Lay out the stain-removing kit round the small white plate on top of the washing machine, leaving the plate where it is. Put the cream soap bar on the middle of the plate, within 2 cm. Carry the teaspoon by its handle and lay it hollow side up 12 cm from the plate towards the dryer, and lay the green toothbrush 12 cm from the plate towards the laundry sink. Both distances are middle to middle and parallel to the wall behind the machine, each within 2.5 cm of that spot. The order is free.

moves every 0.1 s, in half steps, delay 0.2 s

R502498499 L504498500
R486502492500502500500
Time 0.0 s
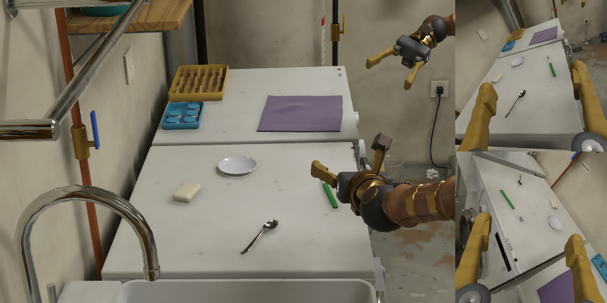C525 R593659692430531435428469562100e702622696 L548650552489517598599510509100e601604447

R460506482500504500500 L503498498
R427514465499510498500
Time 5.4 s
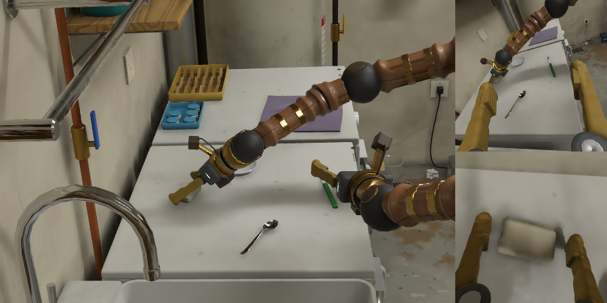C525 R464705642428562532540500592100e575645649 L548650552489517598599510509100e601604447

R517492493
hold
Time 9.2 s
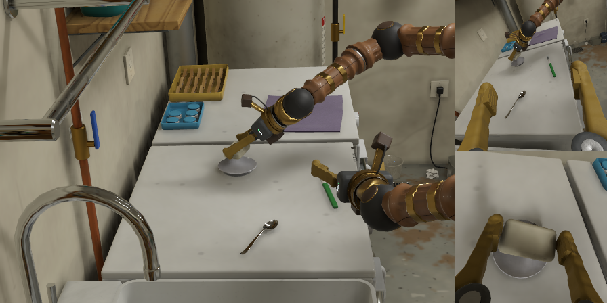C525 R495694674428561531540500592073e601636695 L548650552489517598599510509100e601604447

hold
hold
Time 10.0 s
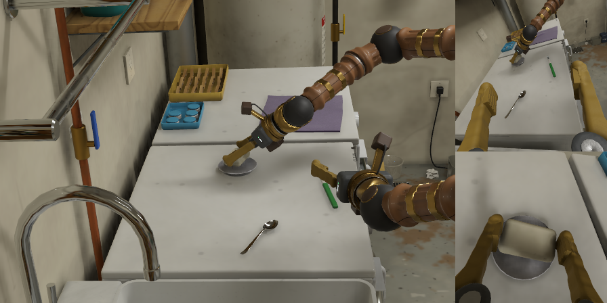C525 R495700674427561531539500592073e600638693 L547650552489517598599510509100e601604447

hold
R504498500
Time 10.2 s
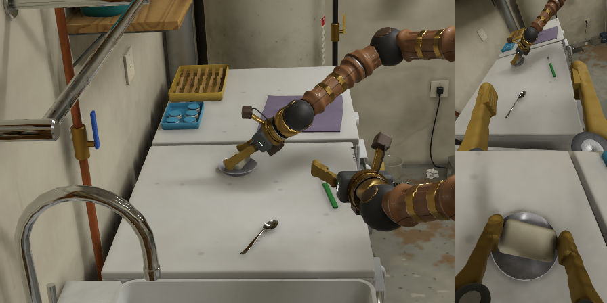C525 R495702674427561531539500592073e600639693 L548650552489517598599510509100e601604447

hold
hold
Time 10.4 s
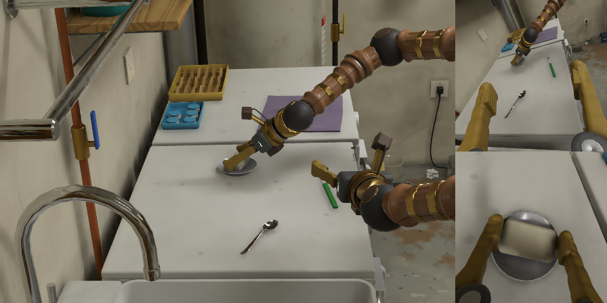C525 R495702674427561530539500592073e600640693 L548650552489517598599510509100e601604447

R504498500500500500517
hold
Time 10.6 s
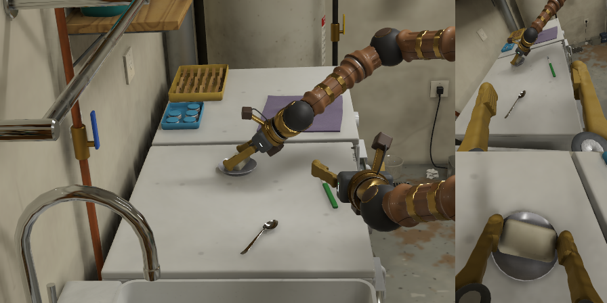C525 R495702674427561530539500592073e600640693 L548650552489517598599510509100e601604447

hold
hold
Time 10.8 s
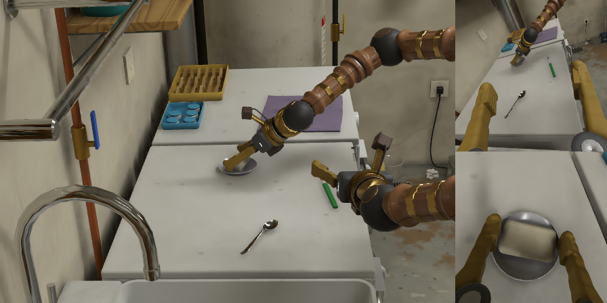C525 R495702674427561530539500592085e600640693 L548650552489517598599510509100e601604447

hold
hold
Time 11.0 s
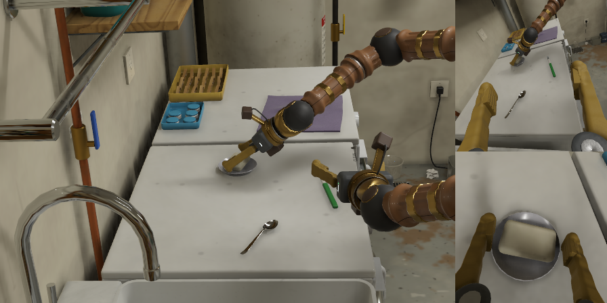C525 R495702674427561530539501592090e600640693 L548650552489517598599510509100e601604447

R513470495
R524444489502504499500
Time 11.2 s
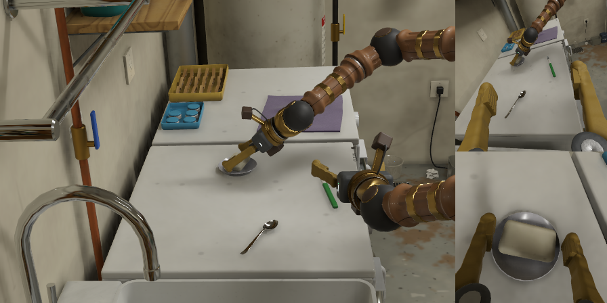C525 R495702674427561530539501592090e600640693 L548650552489517598599510509100e601604447

R539432480499518498500
R550442471498532497500
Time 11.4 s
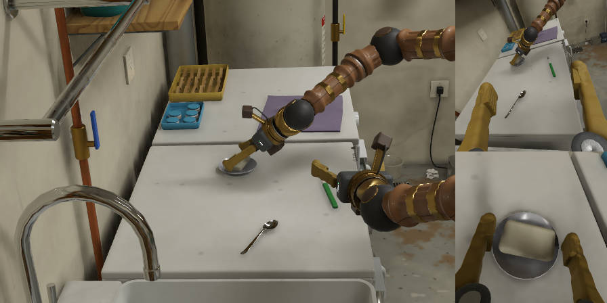C525 R496698673427561531539500592090e600638694 L548650552489517598599510509100e601604447

R555458467497542495500
R555474464496546493500
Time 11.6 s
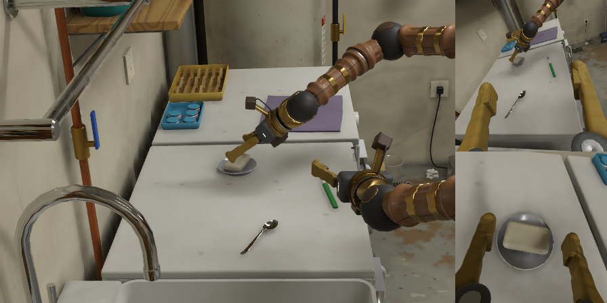C525 R499694672429562534544501590090e601636695 L548650552489517598599510509100e601604447

R557484463496548493500e450516448
R561492461496548493500
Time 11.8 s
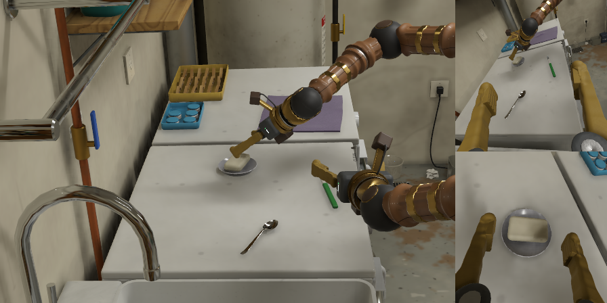C525 R503690669435563542554501584090e599635694 L548650552489517598599510509100e601604447

R563498457496548493500
R567498455496548493500
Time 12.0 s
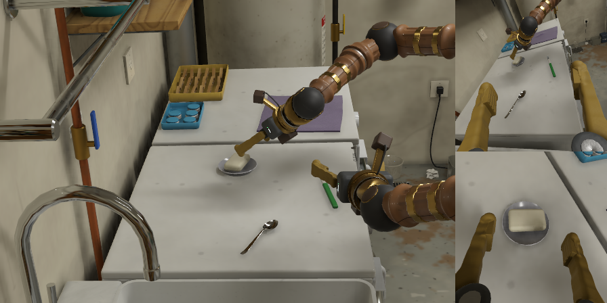C525 R509689665444565551568501573090e595636690 L548650552489517598599510509100e601604447

R569500451494548494500
R573500447494548494500
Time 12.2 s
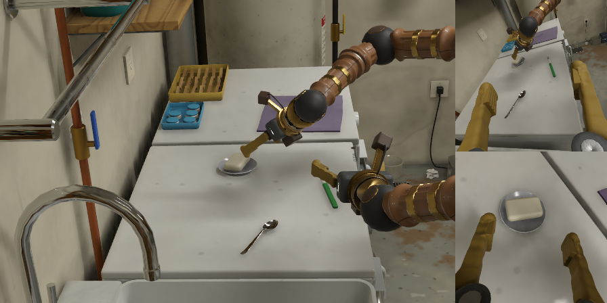C525 R513689663450567556575501566090e594636688 L548650552489517598599510509100e601604447

R578500444493548495500e454510436
R584500438493548495500e454496436
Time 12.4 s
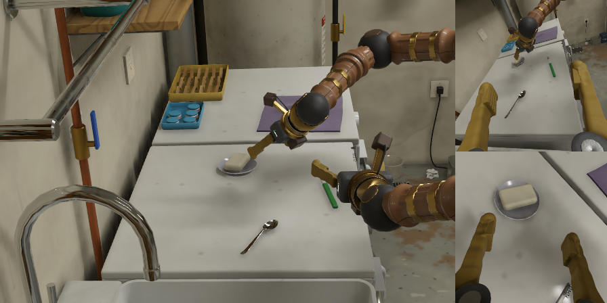C525 R520689658462569562585501552090e589638683 L548650552489517598599510509100e601604447

R594502430493548495500e454482436
R602508424494548497500e455474433
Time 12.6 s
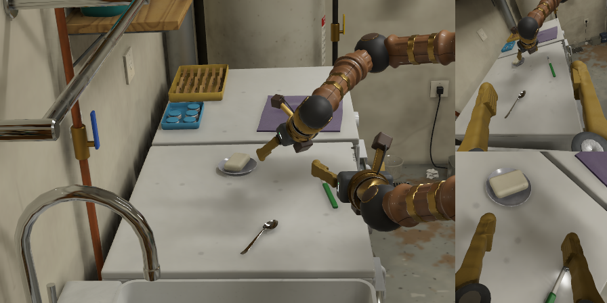C525 R526689653471571565592501540090e587638679 L548650552489517598599510509100e601604447

R603518423494544497500e456474431
R598528426496536498500e462474437
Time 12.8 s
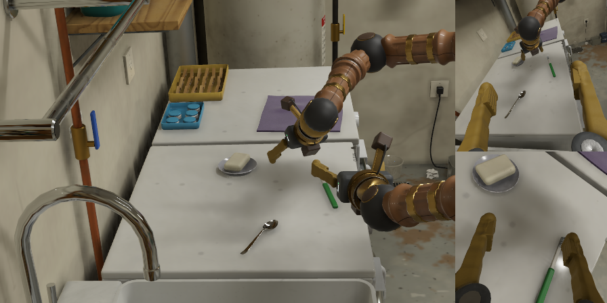C525 R534689646480572566596501527090e584636675 L548650552489517598599510509100e601604447

R583536436496524498500e466484436
R565538449498516497500e473486444
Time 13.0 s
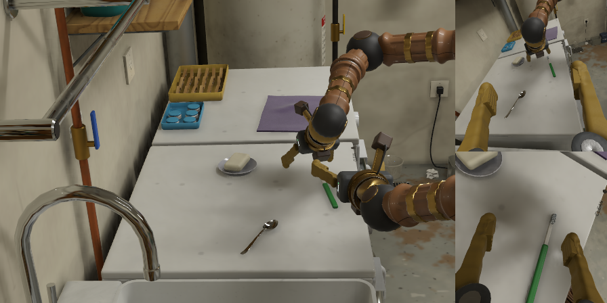C525 R542691640488573567599501516090e581633671 L548650552489517598599510509100e601604447

R542528469e481492458
R523516484499504498500e489494476
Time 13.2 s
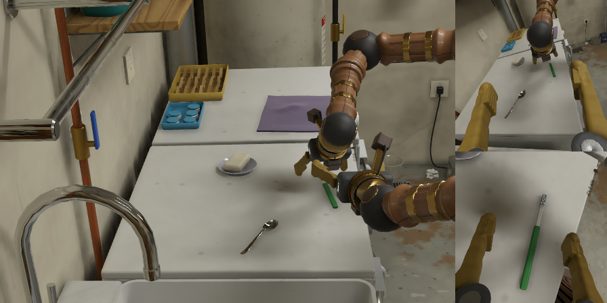C525 R548695635492574567599501511090e578632667 L548650552489517598599510509100e601604447

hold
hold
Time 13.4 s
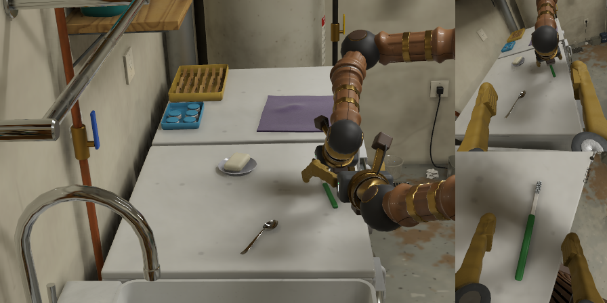C525 R550696634493574567600500510090e578631665 L548650552489517598599510509100e601603447

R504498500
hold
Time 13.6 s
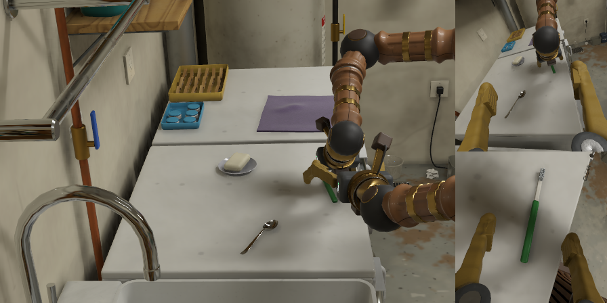C525 R550697633493574567600500510090e577630664 L548650552489517598599510509100e601604447

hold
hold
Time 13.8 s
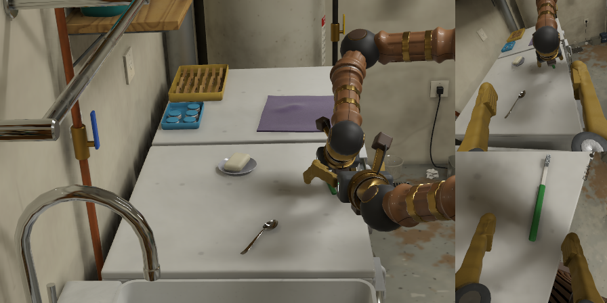C525 R550697633493574567600500510090e577630664 L548650552489517598599510509100e601604447

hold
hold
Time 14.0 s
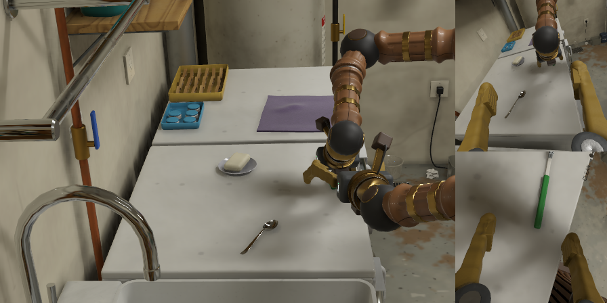C525 R550697634493574567600500510090e577630664 L548650552489517598599510509100e601604447

R505502525500500500460e501484506
R505508550500498500460e505464518
R506516570500498500460e511458531
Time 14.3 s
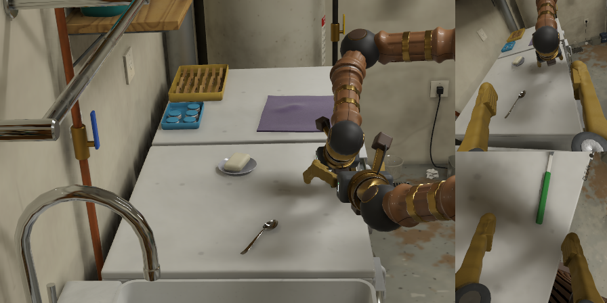C525 R550697634493574567600500510090e577630664 L548650552489517598599510509100e601604447

R506526570
R506536554
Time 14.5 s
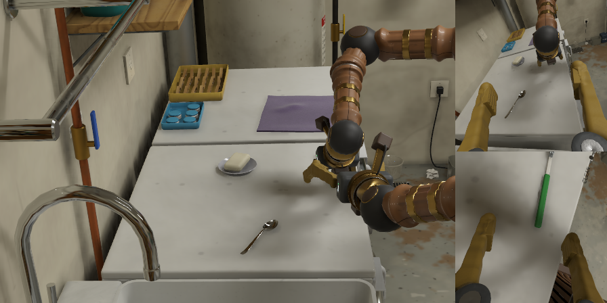C525 R550697637493574567599500510090e578628666 L548650552489517598599510509100e601604447

R505542536500498500460
R503540521500498500468
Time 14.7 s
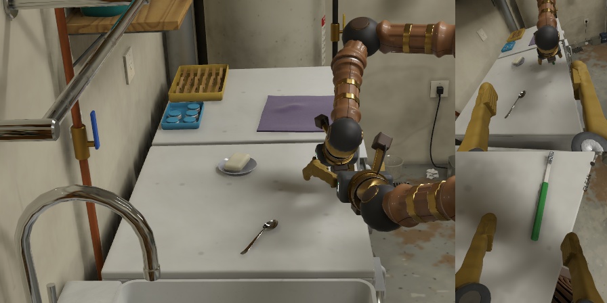C525 R551700645493574567599500511075e580625671 L548650552489517598599510509100e601604447

R504532511
R503518505
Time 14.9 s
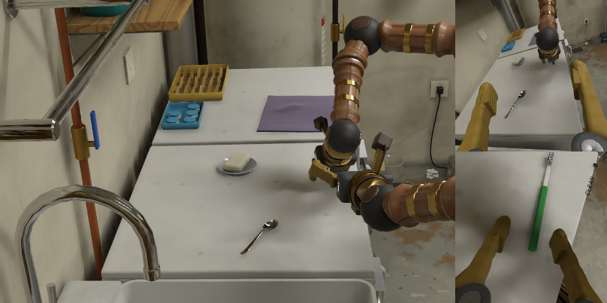C525 R551703647493574567599500511050e581625672 L548650552489517598599510509100e601604447

R503508501
hold
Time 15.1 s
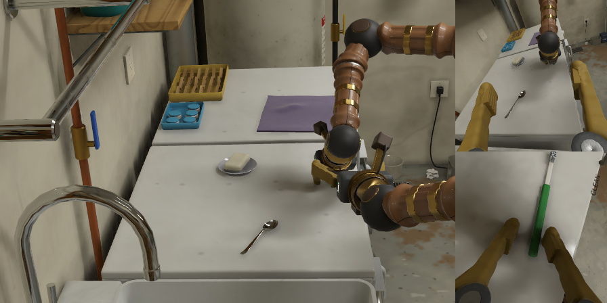C525 R551706648492574567599500512034e581627672 L548650552489517598599510509100e601604447

hold
hold
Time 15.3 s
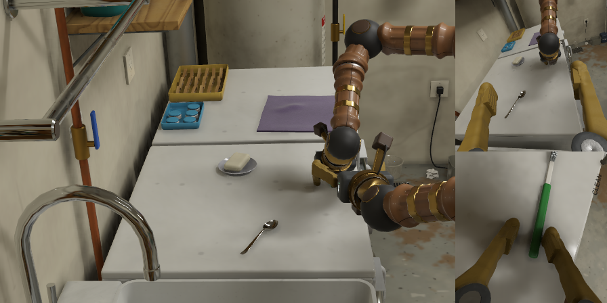C525 R551707648492574567599500512033e581627672 L548650552489517598599510509100e601604447

hold
R504490516
R506474531498502501500
R509472552500504500500
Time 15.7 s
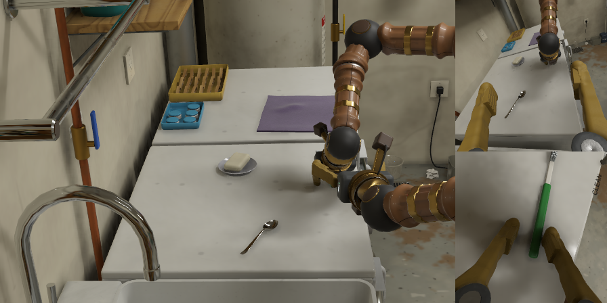C525 R551707648492574567599500512033e581627672 L548650552489517598599510509100e601604447

R510480559500504500500
R510500554
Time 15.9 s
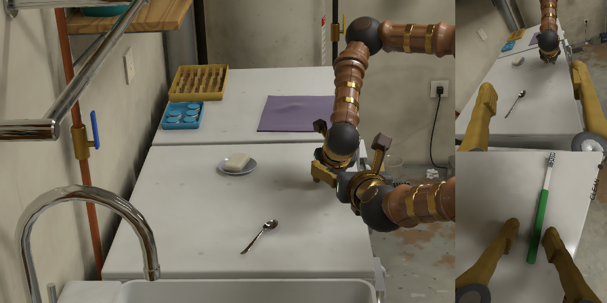C525 R551704653492574567599500511034e583625676 L548650552489517598599510509100e601604447

R505512545
R506520531
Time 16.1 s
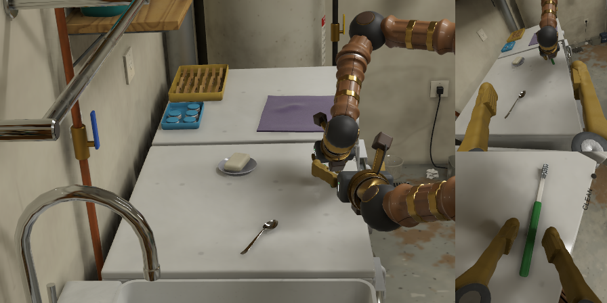C525 R552703658493574567600500510034e586624680 L548650552489517598599510509100e601604447

R505520518
R504514507
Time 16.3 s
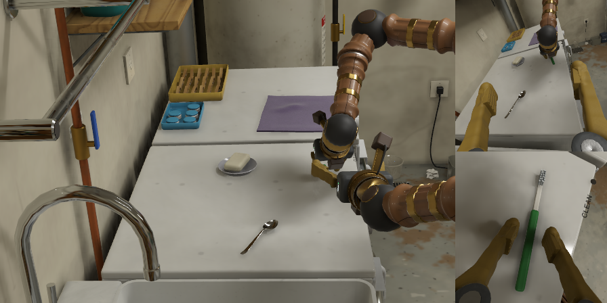C525 R552705661494574567600500510034e587624682 L548650552489517598599510509100e601604447

hold
hold
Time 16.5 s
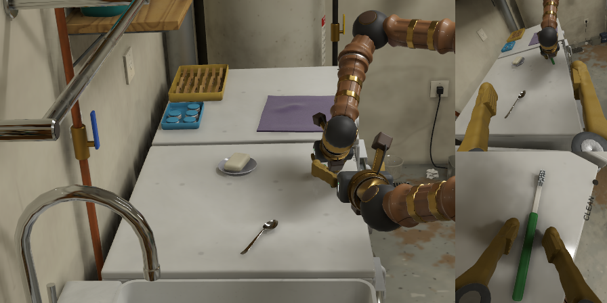C525 R552707662493574567600500510033e587625682 L548650552489517598599510509100e601604447

hold
R503502501500500500490
R503502501500500500490
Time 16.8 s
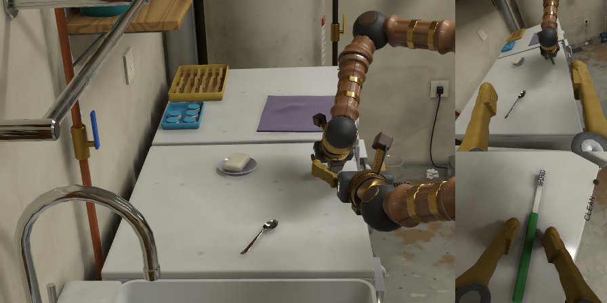C525 R552707662493574567600500510033e587625682 L548650552489517598599510509100e601604447

R503504501500500500490
R503502501500500500490
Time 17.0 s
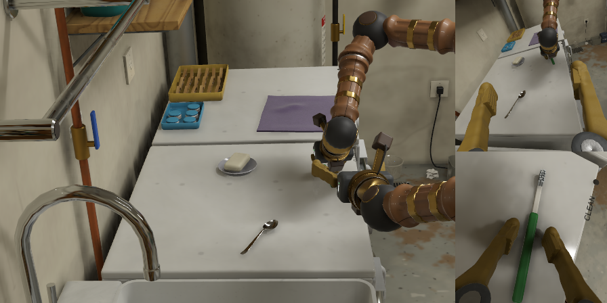C525 R552707662493574567600500510028e587625682 L548650552489517598599510509100e601604447

R505502501500500500490
R504502502500500500486
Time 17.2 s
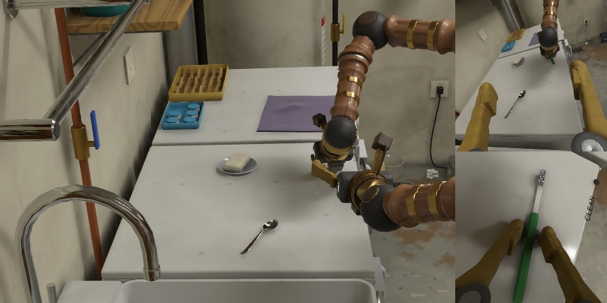C525 R552707662493574567600500510014e587625682 L548650552489517598599510509100e601604447

hold
R504500500
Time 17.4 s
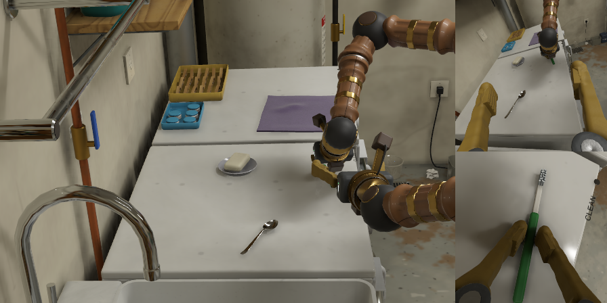C525 R552707662493574567600500510012e587625682 L548650552489517598599510509100e601604447

hold
hold
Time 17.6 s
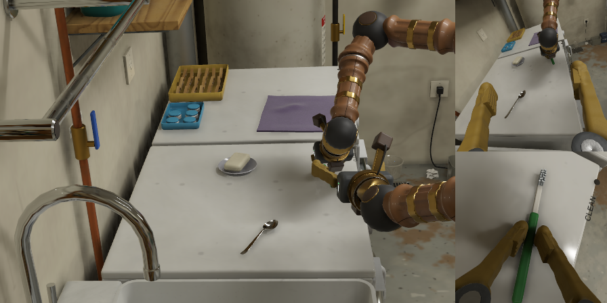C525 R552707662493574567600500510011e587625682 L548650552489517598599510509100e601604447

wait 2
R503476501
R500450500500498500500
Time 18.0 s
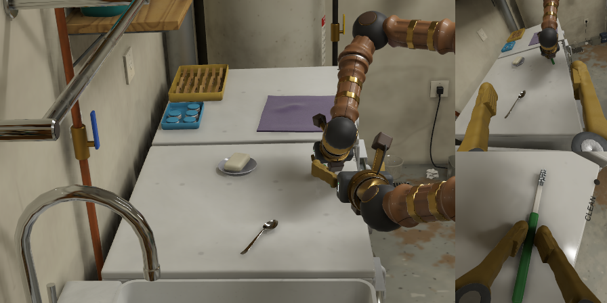C525 R552707662493574567600500510011e587625682 L548650552489517598599510509100e601604447

R489424497500488500500
R479418491500474500500
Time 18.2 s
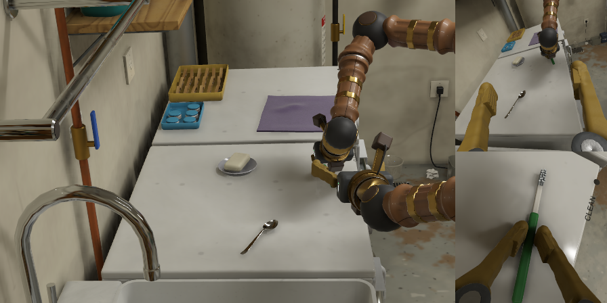C525 R552705662493574567599500510011e588623683 L548650552489517598599510509100e601604447

R464428486500464500500
R453446483500458500500
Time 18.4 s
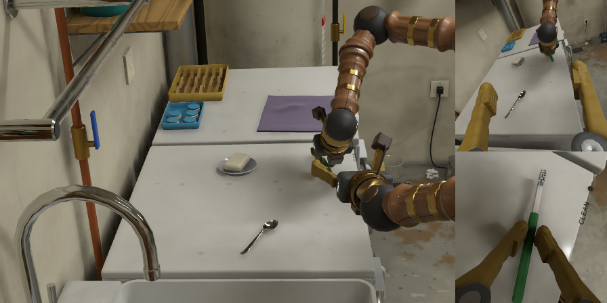C525 R551701662492574567599500512011e588621683 L548650552489517598599510509100e601604447

R445464481500456500500
R440478479500454500500
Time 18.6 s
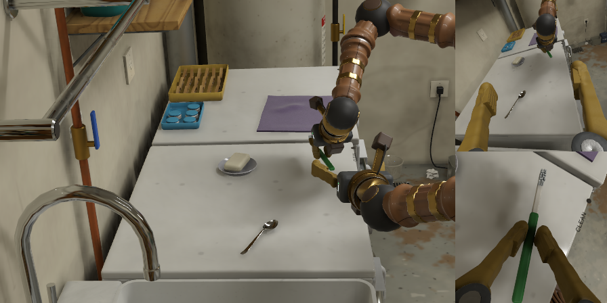C525 R547693661483574565597500525011e590615684 L548650552489517598599510509100e601604447

R437486478501454502500
R434492478501454502500
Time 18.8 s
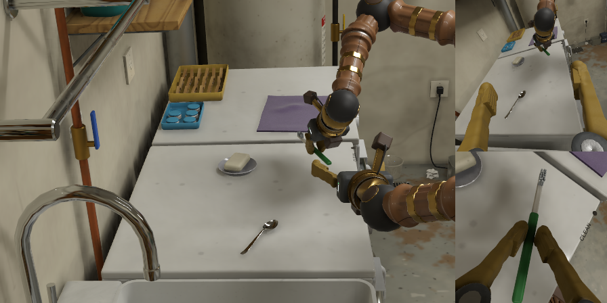C525 R542690659475574562593500537011e590613684 L548650552489517598599510509100e601604447

R436494477501454502500
R436496477500452500500
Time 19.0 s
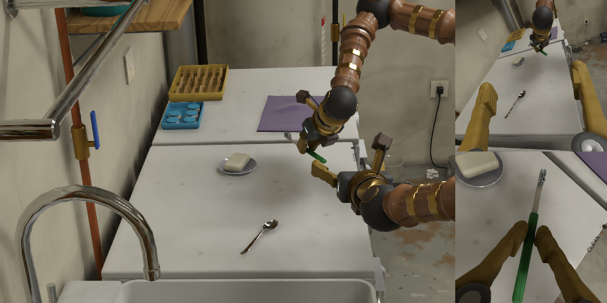C525 R536689657467574559587500549011e590612683 L548650552489517598599510509100e601604447

R436496477498452501500
R436498477498452501500
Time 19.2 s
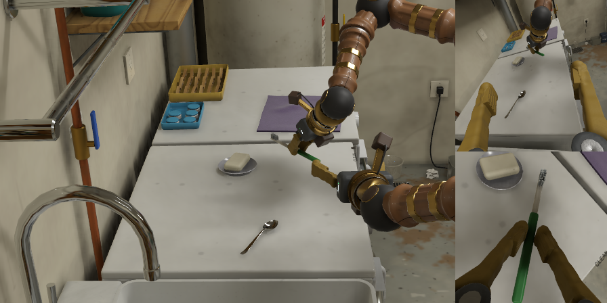C525 R532689656461574555582500558011e589612683 L548650552489517598599510509100e601604447

R438496476498454501500
R438496476500454500500
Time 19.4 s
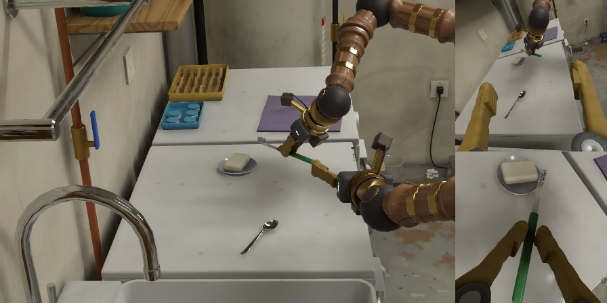C525 R526689654454574549573499569011e590611683 L548650552489517598599510509100e601604447

R438496476498454501500
R438500476498454501500
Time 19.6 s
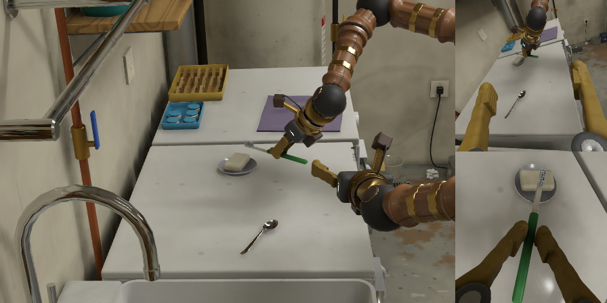C525 R519689651447574540560500580011e590611683 L548650552489517598599510509100e601604447

R439504477498454501500
R440512476499454503500
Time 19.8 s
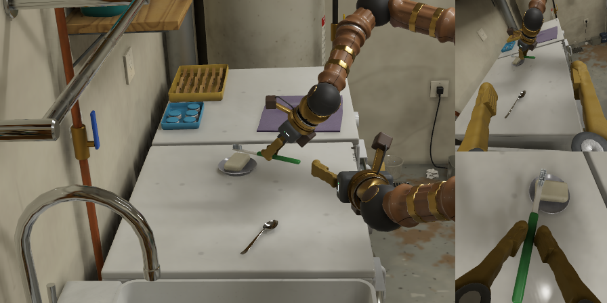C525 R513688649442574533549500587011e590611684 L548650552489517598599510509100e601604447

R445524476498454501500
R450536478500454500500
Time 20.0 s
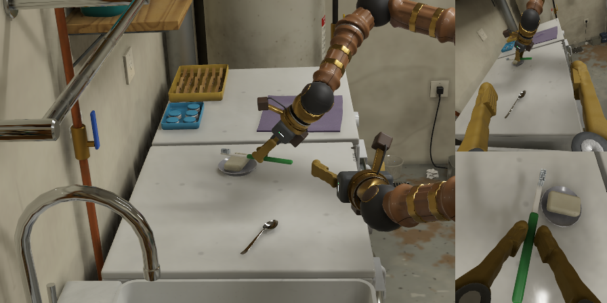C525 R507689647438574525537500593011e590612683 L548650552489517598599510509100e601604447

R461548483500462500500
R471554486500472500500
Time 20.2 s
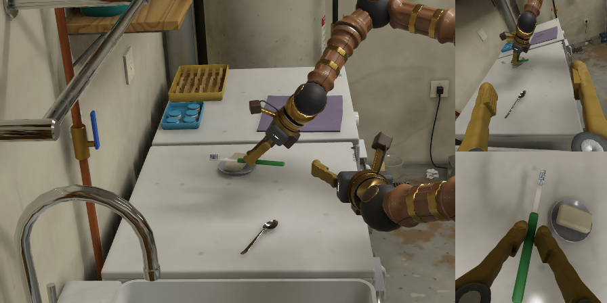C525 R502691645435574516524500597011e589613683 L548650552489517598599510509100e601604447

R486542492
R498522497498494501500
